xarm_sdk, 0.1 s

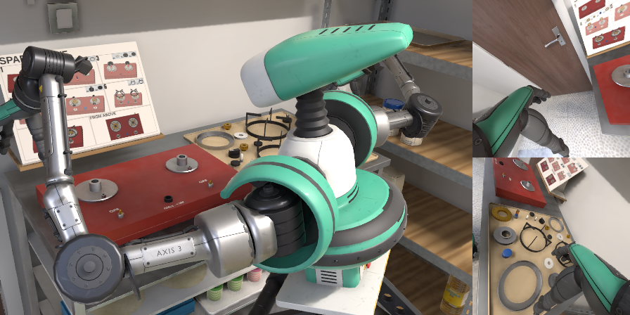R 148 -690 185, -3 -2 -100, 95 30 -3, 96, tips 15 -12 123, 21 106 124, 4 106 125, -13 107 122, -28 104 102. L 550 274 310, 0 0 -100, -100 0 0, 96, tips 15 12 123, 21 -106 124, 4 -106 125, -12 -107 122, -28 -104 102. Base. Camera -122 857 729, 34 -83 -44, -91 -41 5
right.set_servo_cartesian([147.7, -689.5, 185.0, -178.3, 0.8, 107.3])
right.set_gripper_position(850)
right.move_thumb(15.0, -12.1, 123.1)
right.move_index(21.1, 105.7, 124.2)
right.move_middle(4.0, 106.4, 125.3)
right.move_ring(-12.5, 106.8, 121.6)
right.move_little(-28.1, 104.4, 102.2)
left.set_servo_cartesian([549.6, 274.3, 309.9, 179.9, 0.1, -90.0])
left.set_gripper_position(850)
left.move_thumb(15.1, 12.0, 123.1)
left.move_index(21.1, -105.7, 124.2)
left.move_middle(4.0, -106.2, 125.3)
left.move_ring(-12.5, -106.9, 121.5)
left.move_little(-28.1, -104.4, 102.2)
base.move(0.0, 0.0, 0.0)

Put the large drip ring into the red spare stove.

right.set_servo_cartesian([145.3, -688.7, 187.7, -180.3, 0.7, 106.7])
right.move_thumb(14.9, -12.0, 123.1)
right.move_index(21.1, 105.6, 124.3)
right.move_middle(3.9, 106.3, 125.3)
right.move_ring(-12.6, 106.7, 121.6)
right.move_little(-28.2, 104.3, 102.2)
left.set_servo_cartesian([549.7, 274.5, 309.6, 179.9, 0.1, -90.0])
base.move(0.1, 0.1, 0.0)
